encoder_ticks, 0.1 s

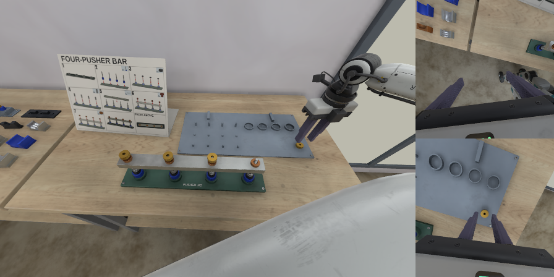R joints 85 92 -90 106 -91 85 -153, 356 -495 54, 0 0 -100, -22 -98 0, 40. L joints -12 118 22 97 118 -94 17, 392 442 257, 0 0 -100, 0 -100 0, 128. Torso joints 383. Base. Head -20 50. Camera 142 -26 480, 60 -22 -77, -34 -94 0
3011,3091,1028,3257,1011,3013,310,40,1908,3390,2303,3153,3393,976,2238,128,383,0,0,2048,1820,2616

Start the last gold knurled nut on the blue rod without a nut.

2980,3087,1008,3252,998,2965,312,40,1907,3391,2303,3152,3393,976,2238,128,383,0,0,2048,1822,2616
